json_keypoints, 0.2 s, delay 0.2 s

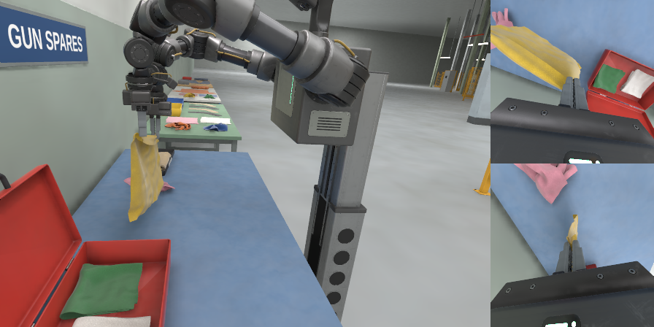R 561 -119 1079, -1 9 -100, -100 0 1, 4. L 560 118 1148, 0 -8 -100, -17 98 -8, 2. Base. Camera 399 973 1351, -15 -94 -32, -99 13 7
{"right": {"points": [561.7, -129.6, 1199.0, 572.6, -119.2, 1079.3, 549.1, -119.2, 1079.5]}, "left": {"points": [559.8, 127.8, 1267.1, 557.7, 128.6, 1146.7, 561.4, 107.4, 1148.4]}, "base": [0.0, 0.0, 0.000]}

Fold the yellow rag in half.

{"right": {"points": [561.6, -129.2, 1198.4, 570.8, -118.9, 1078.8, 550.8, -118.9, 1078.9]}, "left": {"points": [560.5, 127.9, 1266.6, 558.4, 127.9, 1146.2, 561.9, 108.2, 1147.8]}}
